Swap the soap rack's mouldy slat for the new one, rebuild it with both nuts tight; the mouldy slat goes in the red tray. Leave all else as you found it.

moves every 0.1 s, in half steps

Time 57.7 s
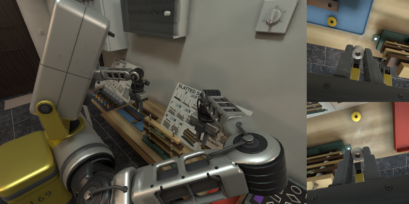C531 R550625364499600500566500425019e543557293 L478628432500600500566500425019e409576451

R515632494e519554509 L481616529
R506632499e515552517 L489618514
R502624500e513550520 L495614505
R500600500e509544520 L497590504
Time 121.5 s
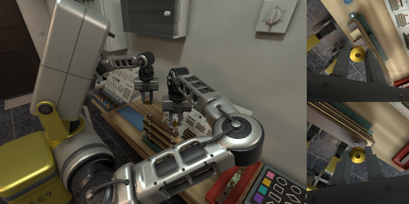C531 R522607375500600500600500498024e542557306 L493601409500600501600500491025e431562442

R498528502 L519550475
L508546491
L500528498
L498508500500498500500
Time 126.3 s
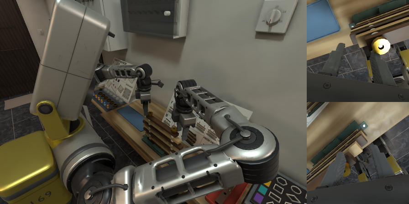C531 R529614368501600501526501403044e542556297 L488614413499600500515500401045e427573447

R490502478498478502500 L510500522500478498500
R478502486498478502500 L522500516500478498500
R473502491498478502500 L527500507500478498500
R475502494500478502500 L526500502500480498500
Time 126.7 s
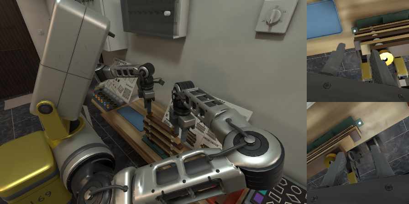C531 R526614365501600500538500408043e543556295 L491614416499600500528500404044e428573446

R476502496500478502500e498494502 L524500502500480498500
R477502504500480502500 L523500494500480498500
R478502512500480502500 L521500483500480498500
R482502523502478500500 L515502474498480500500
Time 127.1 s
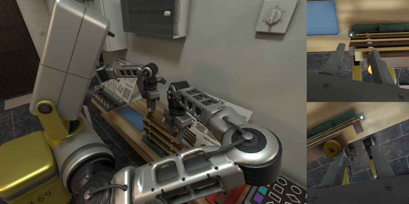C531 R521614365500600500552500414044e542555296 L496614416500600501543501410044e431572445

R489502529502480500500 L507502469498480500500
R497502530502480500500 L499500469498482500500
R507502530500480500500 L489500468498482500500
R520502528500482500500 L477500470498482502500
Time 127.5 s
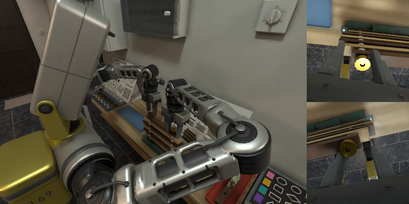C531 R520614371499600500566500425045e542556302 L496614409501600501558500418045e433572444

R526500525500482498500 L470500477497482504500
R527500523500482498500 L471502481500482502500
R527500521500482498500 L470502485500482502500
R530502513500482498500 L471502491500480502500e481488505
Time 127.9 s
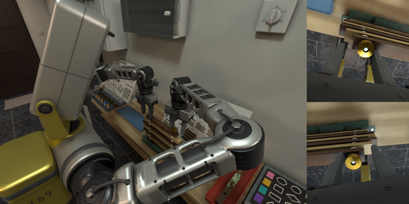C531 R525614376499600500576501435045e542558305 L490614405501600500568499427045e431571445

R530502503500482498500 L469500501500480502500e477488506
R532502491500480498500 L472500511502480502500e474498510
R527502482498480500500 L477500518502478502500
R518502479498480500500 L486500522502478500500
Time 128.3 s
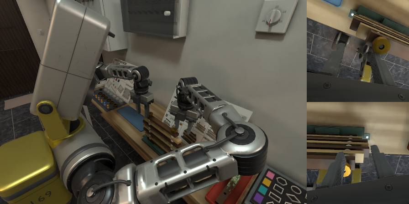C531 R531614375500600501584501446044e543560303 L485614406500600500578500438044e426570446

R506502477498478500500 L494500523502478500500
R496502475498478500500 L506500525502478500500
R488502478498478502500 L514502525500478500500
R485502479498478502500e500496486 L515502521500478498500
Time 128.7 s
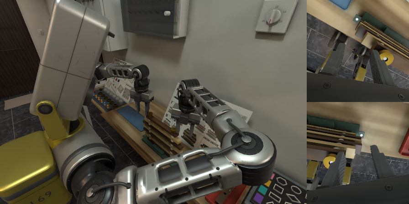C531 R531614370500600501591500459044e544561299 L485614411499600500587501450044e424570447

R483502481498478502500 L517502517500478498500
R480502486500478502500 L521502510500480498500
R474502496500478502500 L526502502500480498500
R470502507500478502500 L528502491500480500500
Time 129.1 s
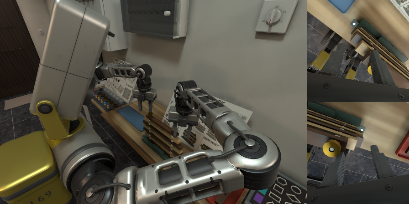C531 R528615368500600500597500474044e544560297 L489615413500600500593500464044e425570447

R473502516500480502500 L525502482500480500500
R478502521502480500500 L518500477500482500500
R485502528502480500500 L511500469498482500500
R494502534502482500500 L502500464498482500500
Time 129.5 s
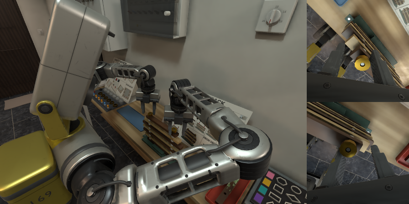C531 R523615372500600500599500490045e544560302 L493615409500600501598500479045e430569445

R497500530500482500500 L498500467498482500500
R489500518500482500500 L507500481498482500500
R483500507502484500500 L516500491500484500500
hold
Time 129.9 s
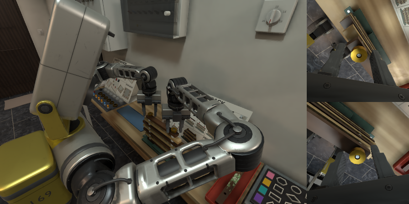C531 R521615375500600500600500502044e543561306 L495615405500600500600500492044e433568443

R498500500500498500500
hold
hold
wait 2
L502500500
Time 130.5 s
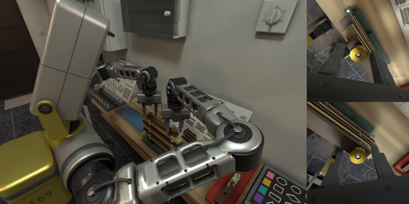C531 R521615375500600500600500502044e543561306 L495615405500600500600500492044e434568443

hold
L502502500
hold
hold
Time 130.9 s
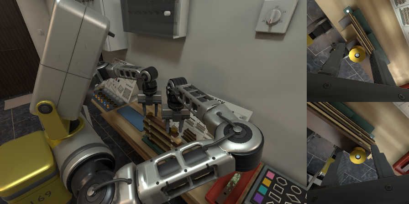C531 R521615375500600500600500502044e543561306 L495615405500600500600500492044e434568443

R510500500 L489500502
R518500501 L480500501
R514500511 L482498489
R506500521 L490498476
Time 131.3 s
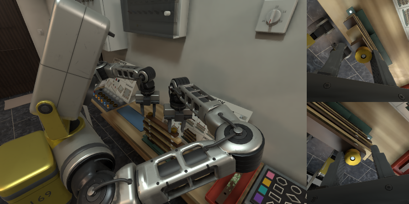C531 R523615376499600500600501502045e543561306 L493615405501600501600499492045e432568444

R510500526 L484500475
R519500521e495498515 L475500481
R528500513e497496504 L467500492
R534500502 L464500506500498502500
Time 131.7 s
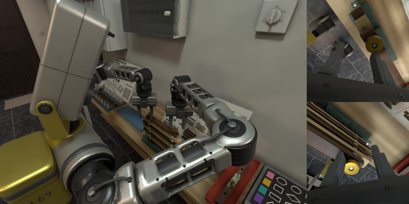C531 R526615381499600500600501502045e543561310 L488615400501600500600499491045e431568444

R532500491 L473500518
R527500484 L483500528e472496509
R516500476 L492500535
R509500469 L501500539
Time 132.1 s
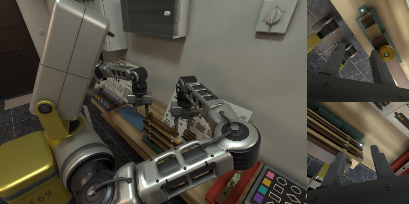C531 R532615379500600501600500501044e543562307 L484615404500600499600500491044e425568446

R500500465 L505500541
R494500464 L509500544
R483500458 L525500535
R471500456 L538500515
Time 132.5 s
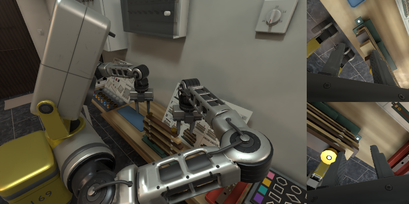C531 R532615372501600501600499501043e545562300 L486615413500600499600500492044e423569447

R450500469 L544498491
R445498499 L543498477
R460500530 L530502469
R476500543 L515502462
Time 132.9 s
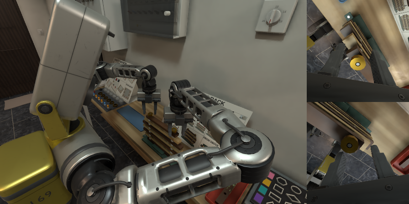C531 R523615370500600500600500502044e544561302 L494615410500600500600500492044e432569444

R487500530e490490533 L502500474
R494500511e494490511 L500498490
Re500498500
R502500500500500500460 L500500500500500500460
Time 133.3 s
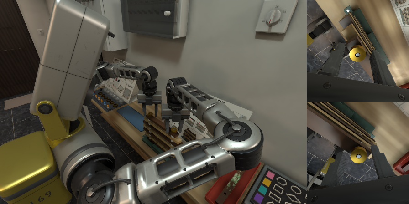C531 R521615375500600500600500502044e543560306 L495615405500600500600500492044e434568443

R502500500500500500460 L500502502500500500460
R500500500500500500461 L500500502500500500460
L502500500500500500490
R498500500500506500500 L502500500500508500490
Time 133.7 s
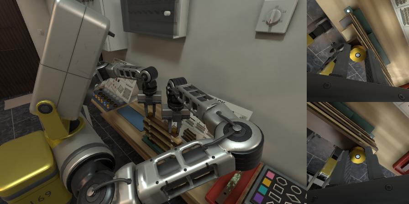C531 R521615375500600500600500502025e543560306 L495615405500600500600500492026e434568443

R498500500500544500500 L502500500500546500490
R498500500500588500500 L502500500500586500500
R498500500500608500500e492480497 L502500500500606500500
R498500500500614500500 L502500500500612498500e502508500
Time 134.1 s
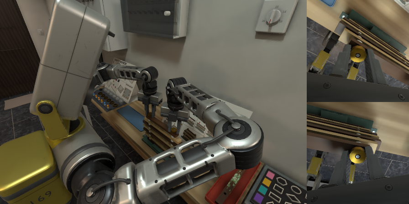C531 R521615375500600500588500453026e542558306 L495615405500600500582500443025e434571443

R500500500500614500500 L500500500500612498490
R500500500500612502500e490478498 L500500500500612500490
R500500500500612502500 L500500500500612500490
R500500500500606500500 L500500500500606500490
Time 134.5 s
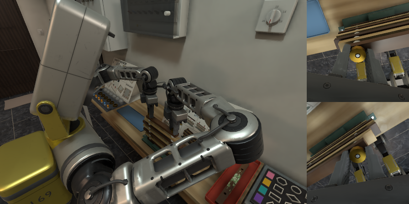C531 R521615375499600500525500403027e540553306 L495615405500600500515500401026e435573443

R502500500500568500500 L498500500500568500490
hold
R500500500500506500500
hold
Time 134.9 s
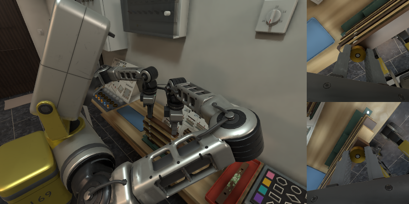C531 R521615375500600500496500400024e540552306 L495615405500600500487500401025e435574443

hold
hold
R500500500500502500520 L500500500500504500519
hold
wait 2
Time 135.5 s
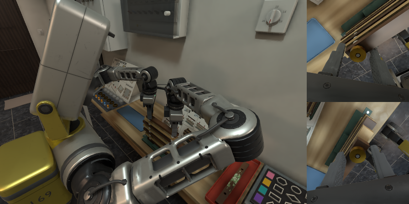C531 R521615375499600500495500400044e540552306 L495615405500600500485500401044e435574443

R500490498500492498500 L500490500500496500500
R500472498500474498500 L500470500500484500500
R499454496500450500500 L488446498500462500500
R498444489500426500500e498490487 L470426497500434500500e470432497
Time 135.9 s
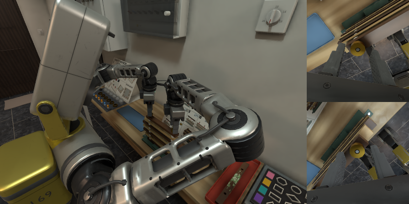C531 R521609375500600500515500401044e539551305 L494609405500600500499500400044e435571443

R494444477500412500500e500492478 L442422494500426500500e447424501
R490450462500406500500e503498468 L414434491500438500500e432448509
R487458445500416500500 L412454491500460502500e435474511
R484460428500436500500 L434470495500482502500e452486508
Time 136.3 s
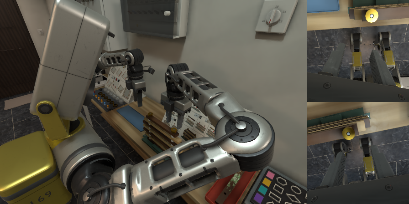C531 R519598367500600501572501431044e540551297 L479595404501600500543500410044e422559444

R484464426500462500500 L462482496
R485474443498484500500 L484492497
R491484468
R496494487
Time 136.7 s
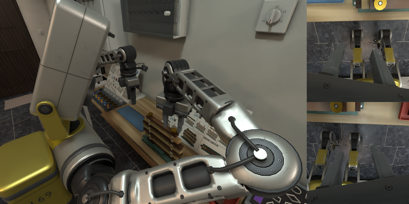C531 R516592354500600500583500445044e540551287 L474592403500600500544500410044e418558445

hold
hold
hold
hold
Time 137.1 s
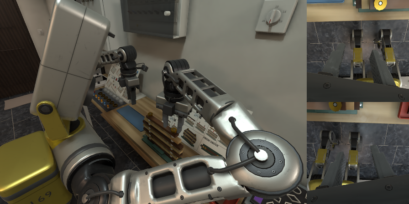C531 R516592354500600500583500444044e540551287 L474592403500600500544500410044e418558445

hold
hold
hold
hold
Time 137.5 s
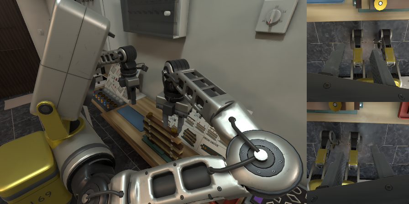C531 R516592354500600500583500444044e540551287 L474592403500600500544500410044e418558445

done
